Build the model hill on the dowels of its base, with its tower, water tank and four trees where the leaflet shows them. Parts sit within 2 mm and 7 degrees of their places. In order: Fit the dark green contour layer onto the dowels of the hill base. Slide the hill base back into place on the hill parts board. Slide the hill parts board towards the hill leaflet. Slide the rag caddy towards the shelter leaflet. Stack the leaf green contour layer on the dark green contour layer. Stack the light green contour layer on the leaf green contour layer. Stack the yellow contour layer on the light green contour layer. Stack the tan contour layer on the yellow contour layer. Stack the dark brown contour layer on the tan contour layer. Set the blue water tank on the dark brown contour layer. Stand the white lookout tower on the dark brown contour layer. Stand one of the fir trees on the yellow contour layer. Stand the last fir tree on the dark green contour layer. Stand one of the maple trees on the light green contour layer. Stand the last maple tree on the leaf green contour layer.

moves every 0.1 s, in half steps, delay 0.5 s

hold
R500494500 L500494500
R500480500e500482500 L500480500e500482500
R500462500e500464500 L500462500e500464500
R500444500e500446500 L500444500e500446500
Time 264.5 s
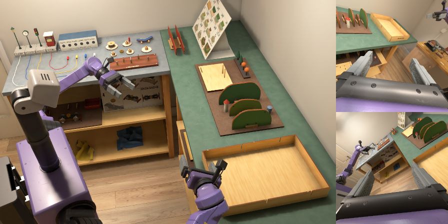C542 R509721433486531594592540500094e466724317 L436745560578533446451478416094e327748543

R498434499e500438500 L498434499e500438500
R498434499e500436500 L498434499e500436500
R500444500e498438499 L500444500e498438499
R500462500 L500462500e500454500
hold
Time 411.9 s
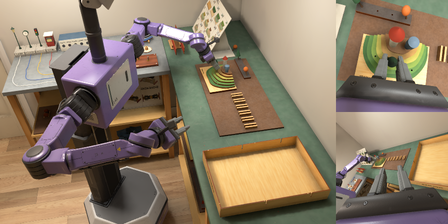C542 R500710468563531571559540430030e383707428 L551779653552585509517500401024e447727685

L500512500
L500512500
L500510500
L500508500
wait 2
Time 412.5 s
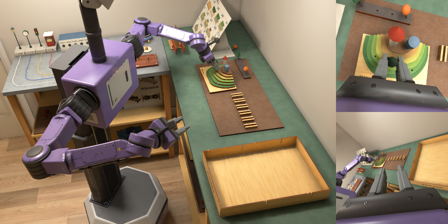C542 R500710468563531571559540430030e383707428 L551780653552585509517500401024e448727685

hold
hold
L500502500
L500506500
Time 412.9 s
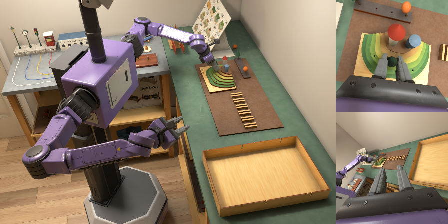C542 R500710468563531571559540430030e383707428 L552782652552585509516501401024e448727685

hold
L500504500500500500510
L500502500500500500507
L500500500
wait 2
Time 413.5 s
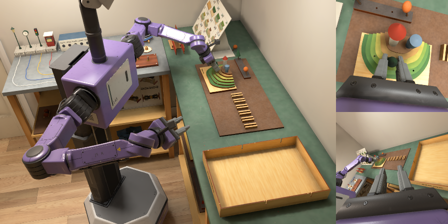C542 R500710468563531571559540430030e383707428 L552782652552585509516501401024e448727685

hold
hold
hold
hold
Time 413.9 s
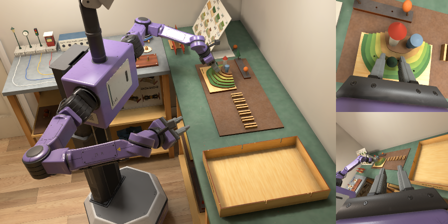C542 R500710468563531571559540430030e383707428 L552783652552585509516501401034e448727685

hold
L486478498
L474456495500498500500
L467426496499490497500
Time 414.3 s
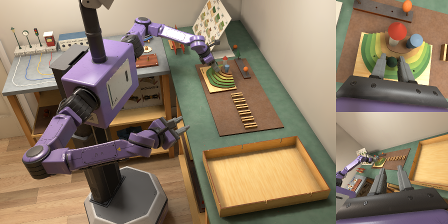C542 R500710468563531571559540430030e383707428 L552783652552585509516501401031e448727685

L469408497497480497500
L481400503495468496500
L499404513494458495500
L523418528494452495500
L543434546494450495507
L565454565494448495500
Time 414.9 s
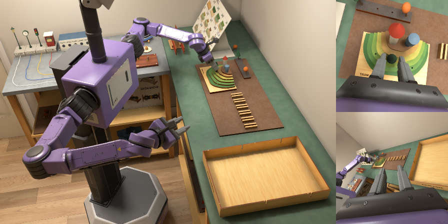C542 R500710468563531571559540430030e383707428 L548776652552585510518500402031e445728685

L581472578494448495500
L592494588494448495500
L597516592494448495500
L596540594494448493500
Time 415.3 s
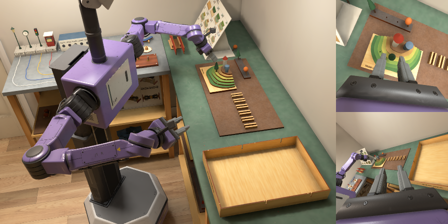C542 R500710468563530571559540430030e383707428 L548762654551584518538497408031e448726685

L594560593494450493500
L591580589494452493500
L586590587494454493500
L578596581494456493500
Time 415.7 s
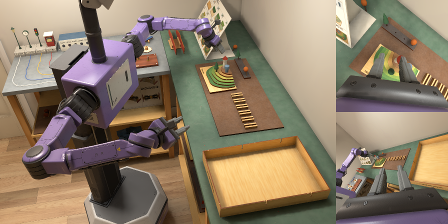C542 R500710468563531571559540430030e383707428 L560758665547584528561492421038e459723683

L568592572496458494500
L552580559498466495500
L538564543498474495500
L521542527
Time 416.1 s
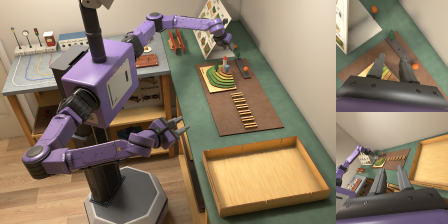C542 R500710468563531571559540430030e383707428 L574767679541584536579488440038e472718679

L509522515499492497500
hold
hold
L500502500
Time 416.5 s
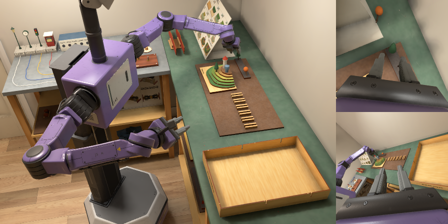C542 R500710468563531571559540430030e383707428 L584780689534584542589485458038e485715671

hold
L502504501
L507516508
L513532515
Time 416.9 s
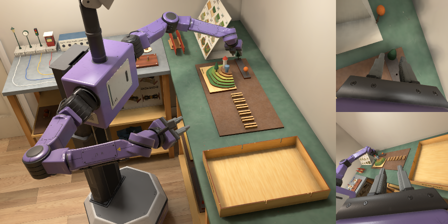C542 R500710468563531571559540430030e383707428 L586784692533584543591483462038e487715670

L518540519
L516540518
L511528514
hold
hold
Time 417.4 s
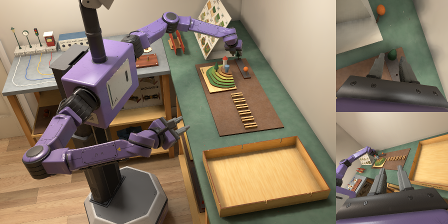C542 R500710468563531571559540430030e383707428 L586785692533584544591483462038e488716669

hold
hold
L500500500500500500481
hold
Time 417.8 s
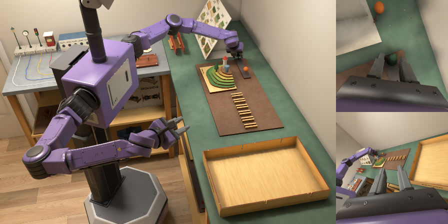C542 R500710468563531571559540430030e383707428 L589791695533584543591484462038e491717666

hold
hold
L499496502
L498478504500502500493
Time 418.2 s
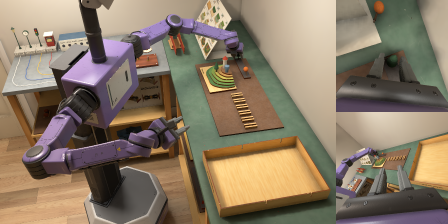C542 R500710468563531571559540430030e383707428 L589791695533584543591483462038e492717665

L494456504501504498500
L481438489503516497504
L465428471508530497500
L449432457511540496500
L439438451511546494500
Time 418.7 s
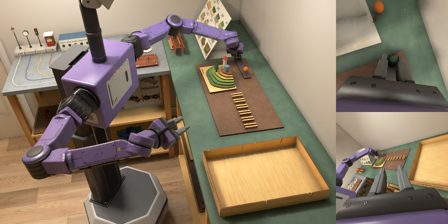C542 R500710468563531571559540430030e383707428 L589791695533584543591483462024e491717666

L434446451512550492500e382532563
L431452454512550492500e380534551
L429456457512552492500
L427456458512550492500
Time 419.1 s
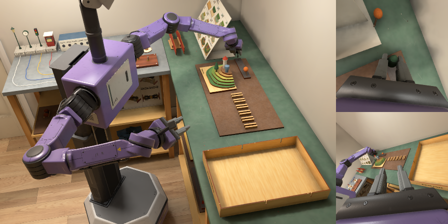C542 R500710468563531571559540430030e383707428 L586783693538582542587483454024e482716673

L425458457511550494500
L425460457511550494500
L426466456511552494500
L426472456512552492500
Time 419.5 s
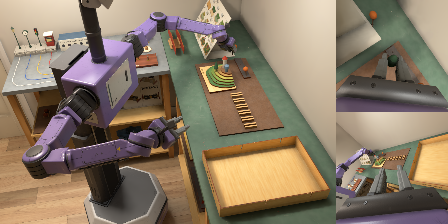C542 R500710468563531571559540430030e383707428 L576775686550579536573484433024e464721682

L428480455512552492500
L429492453511552494500
L431504449511552494500
L433520448511550494500
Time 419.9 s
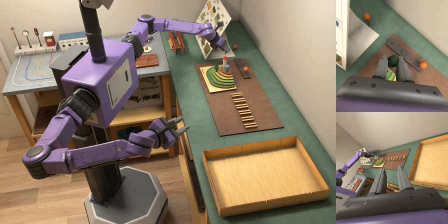C542 R500710468563531571559540430030e383707428 L565769680561575526553486416024e448725685

L437538445512550492500
L441556445510550493500
L449572448510548493500e443500485
L456582456509542495500
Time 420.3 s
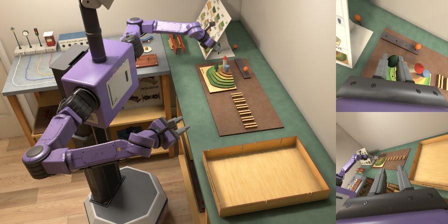C542 R500710468563531571559540430030e383707428 L555766673569571513528491405024e433728685

L470580469506532496500
L482570481503522497500
L493548492
hold
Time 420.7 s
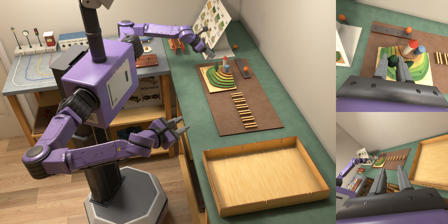C542 R500710468563531571559540430030e383707428 L545771665573568499503496400024e422730682

hold
hold
hold
L498504499
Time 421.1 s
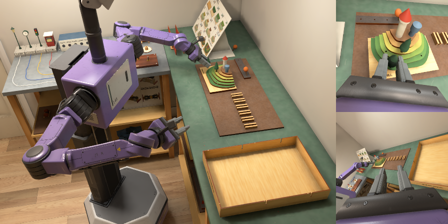C542 R500710468563531571559540430030e383708428 L541783660573567489486500401024e419730681

L501510498499498502500
L501512498
L501512498
L500512500
L500510500
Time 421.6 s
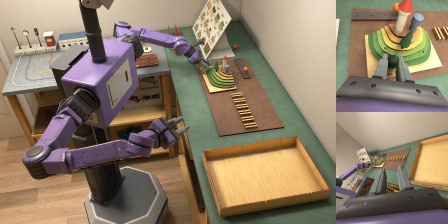C542 R500710468563531571559540430030e383708428 L540785660573567488484500401024e419730681

L500508500
hold
hold
hold
